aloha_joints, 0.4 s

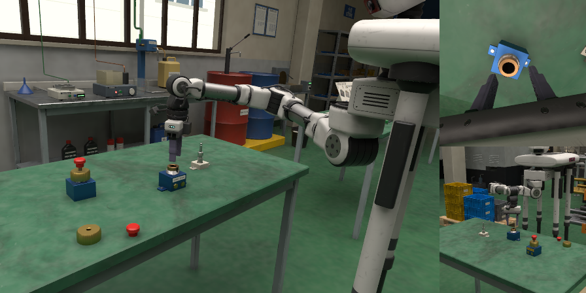R joints 37 98 -83 98 -81 96 -145, 743 118 109, 1 0 -100, 47 -88 0, 53. Torso joints 574. Base. Camera 42 879 446, 55 -79 -28, -81 -59 8
[0.640, 1.710, -1.442, 1.716, -1.419, 1.668, -2.536, 0.48, 0.574, 0.000, 0.000, 0.000]

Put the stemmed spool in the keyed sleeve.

[0.788, 1.757, -1.385, 1.626, -1.378, 1.734, -2.599, 0.32, 0.574, 0.000, 0.000, 0.000]
